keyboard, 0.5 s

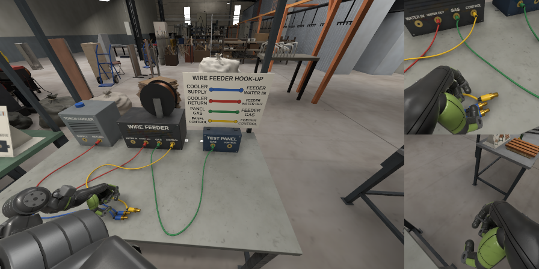R 454 348 111, -28 87 42, 94 16 29, 12, tips 17 27 106, 17 67 108, 6 43 74, -10 40 66, -21 39 60. L -332 523 243, 49 86 -16, -5 -15 -99, 12, tips 17 -28 106, 17 -67 107, 6 -43 74, -10 -40 66, -22 -39 59. Base. Camera 599, 0 61 80, 100 0 0

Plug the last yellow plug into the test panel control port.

R> w1 L> d25 f37 s3 i4 e2 j1
